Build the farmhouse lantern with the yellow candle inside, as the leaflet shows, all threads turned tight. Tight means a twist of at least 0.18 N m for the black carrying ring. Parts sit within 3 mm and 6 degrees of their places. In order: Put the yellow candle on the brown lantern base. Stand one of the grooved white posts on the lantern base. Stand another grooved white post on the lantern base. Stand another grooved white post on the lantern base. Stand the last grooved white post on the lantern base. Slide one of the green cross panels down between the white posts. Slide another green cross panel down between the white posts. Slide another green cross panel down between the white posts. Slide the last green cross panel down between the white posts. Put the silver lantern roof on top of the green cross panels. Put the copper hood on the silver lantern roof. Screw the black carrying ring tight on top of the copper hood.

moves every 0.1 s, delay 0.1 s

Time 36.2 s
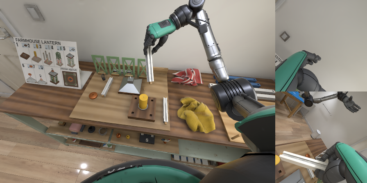C550 R512564360464593508414470458005t515533624i515562625m507545563r490543556l478542551e576570305 L401493321589498546546509412096t515512623i521394624m504394625r487393622l472396602e387571237 E485549

R494509494513477516500e502500499
R494510494515478515500e503499499
R495510494517480514500e503499499
R495511494518481514500e501502498
R494513494519481513500e503502498
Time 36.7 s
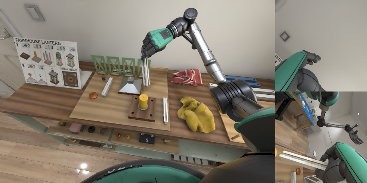C550 R508569357435575509451467419005t515533624i515562625m507545563r490543556l478542551e577571304 L401493321589498546546509412096t515512623i521394624m504394625r487393622l472396602e387571237 E485549

R493514493521482513500e503503497
R493516493523484512500e503507494
R493517492524486512500t505526489i505475489
R491529491520489510500t505528488i505474488
R487545488511494506500t503521493i503480493
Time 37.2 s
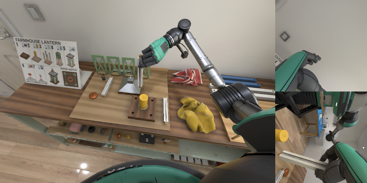C550 R504576353419557512479491403005t515533624i515562625m507545563r490543556l478542551e578573302 L401493321589498546546509412096t515512623i521394624m504394625r487393622l472396602e387571237 E485549

R487550488504498502500t502513496i502488496m500500499r500501499l500500499
R491541492
R497524497t502517494i503485495
R500511499t501516495i502486495
Rm500500501l501500501
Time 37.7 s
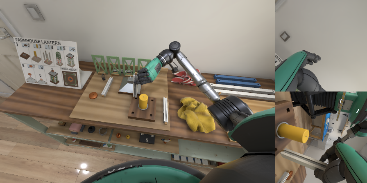C550 R499595349415551513485501401006t516532624i515562625m507545562r490543555l478542550e577581295 L401493321589498546546509412096t515512623i521394624m504394625r487393622l472396602e387571237 E485549

Rt500514496i501487496
Ri502487496
R499500500501499499500
R499503500503496497500
R499504500503495496500
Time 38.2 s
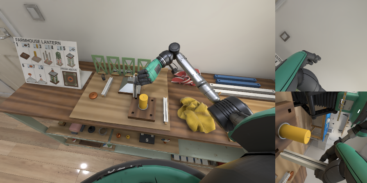C550 R499596349415551513485501401006t515532624i515562625m507545563r490543555l478542551e577581295 L401493321589498546546509412096t515512623i521394624m504394625r487393622l472396602e387571237 E485549

R500503499502497498500
hold
hold
R500499500
hold
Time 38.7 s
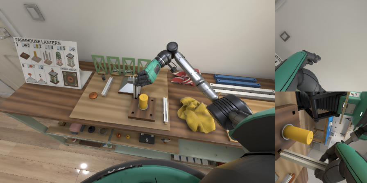C550 R499597349416553511490505401006t515532624i515562625m507545563r490543555l478542551e576580296 L401493321589498546546509412096t515512623i521394624m504394625r487393622l472396602e387571237 E485549

R500499500498501500500
hold
R500500500498501500500
R500500500
hold
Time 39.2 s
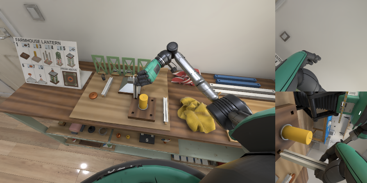C550 R499597349416554511488502401006t515532624i515562625m507545563r490543555l478542551e576580296 L401493321589498546546509412096t515512623i521394624m504394625r487393622l472396602e387571237 E485549

hold
R500500500
R501502500
R501504500
R501505500
R500505500
R500505499
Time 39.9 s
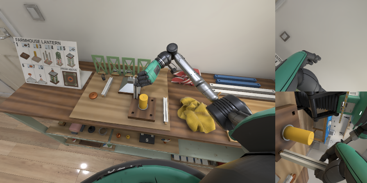C550 R500599349416554511488502401006t515532624i515562625m507545563r490543555l478542551e576581296 L401493321589498546546509412096t515512623i521394624m504394625r487393622l472396602e387571237 E485549

R500505499
R500505500
R500505500
R500504500
R500503500
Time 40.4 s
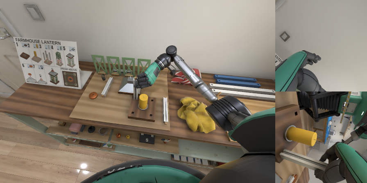C550 R499602349416554511488502401006t515532624i515562625m507545563r490543555l478542551e576581296 L401493321589498546546509412096t515512623i521394624m504394625r487393622l472396602e387571237 E485549

hold
Rt501517494i503484494
Rt502520493i504481493
Rt502523491i504478491
Rt501512497i501489497
Rt500499500i499500500
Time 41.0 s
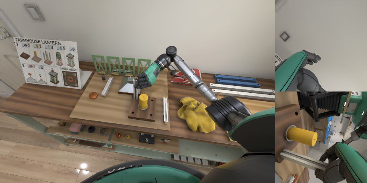C550 R499602349416553511488502401006t515533624i516562625m507545563r490543555l478542551e576581296 L401493321589498546546509412096t515512623i521394624m504394625r487393622l472396602e387571237 E485549

Ri500501500
Rt500498500i500502500
Rt500498500i500502500
Rt500497500i500502500
Rt501493500i500506500m500498503r500498504l500499503
Ri500505500m500499506r500499503
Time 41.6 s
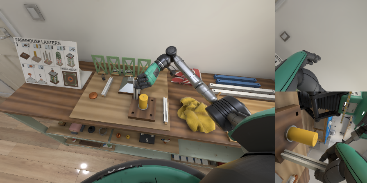C550 R499602349416554511488502401011t514529624i515566625m507545563r490543555l478542551e576581296 L401493321589498546546509412096t515512623i521394624m504394625r487393622l472396602e387571237 E485549

Ri500503500m500500507r500498506l501498506
Rm500500506r500499503l500499503
R506495499m499500506r500497504l500500503
R516486497m499499504r500498503l500500502
R525472499497501498500m500500502r500499503
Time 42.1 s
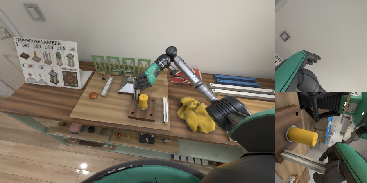C550 R500602349416554511488502401019t515523624i515570625m507543571r490541562l478540556e576581295 L401493321589498546546509412096t515512623i521394624m504394625r487393622l472396602e387571237 E485549

R529457504492502496500m500500501e518479510
R532450509486504492500r500500502l500500501e520467517
R537453512482507488500r500501502e522459519
R540460515480511485500e522457516
R542465516481514483500e517462512
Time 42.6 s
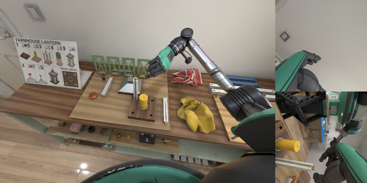C550 R516582351423564506482487403019t515523624i515570625m506543574r490539565l478540558e586569300 L401493321589498546546509412096t515512623i521394624m504394625r487393622l472396602e387571237 E485549

R541469516484516482500l501499501e512470508
R538471515486517481500e509474506
R535474515488519482500e512472504
R534476516490521482500e512472503
R533478516491522482500e510475501
